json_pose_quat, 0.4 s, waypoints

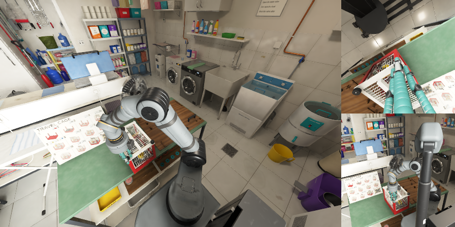R 418 113 210, 0 0 -100, -22 97 0, 31. Base. Camera 6 117 848, 59 -47 -66, -62 -78 0
{"arm": {"position": [0.418, 0.113, 0.210], "rotation": [0.001, -0.113, 0.994, -0.001], "gripper": 0.031}, "base": [0.000, 0.000, 0.000]}

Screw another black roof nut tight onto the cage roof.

{"arm": {"position": [0.417, 0.113, 0.210], "rotation": [0.001, -0.109, 0.994, -0.001], "gripper": 0.000}}
